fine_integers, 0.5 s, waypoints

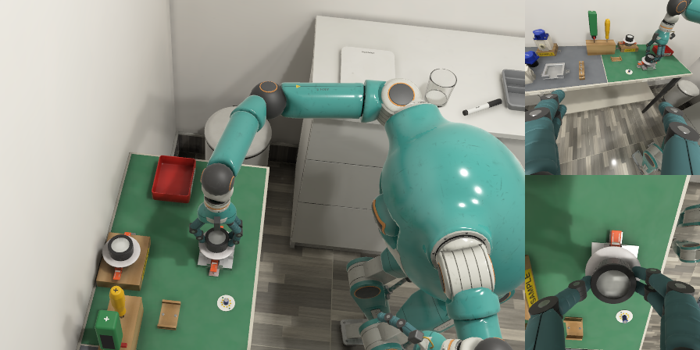R 563 -23 851, 0 1 -100, -100 10 0, 52, tips 0 -35 145, 12 34 147, -12 34 147. L 295 384 1034, 71 -40 -58, -46 -89 5, 126, tips 0 75 145, 12 -74 147, -12 -74 147. Base. Camera 673 905 2305, -14 -60 -79, -99 14 6
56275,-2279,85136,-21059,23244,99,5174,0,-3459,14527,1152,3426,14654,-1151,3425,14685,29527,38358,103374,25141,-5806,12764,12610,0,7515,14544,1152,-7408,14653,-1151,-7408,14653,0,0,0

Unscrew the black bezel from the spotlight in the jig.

56284,-2152,85087,-28084,13931,63,5868,0,-3840,14551,1152,3843,14672,-1152,3839,14705,29541,38361,103370,25136,-5819,12793,12610,0,7516,14543,1151,-7410,14652,-1152,-7410,14652,-12,-9,-1
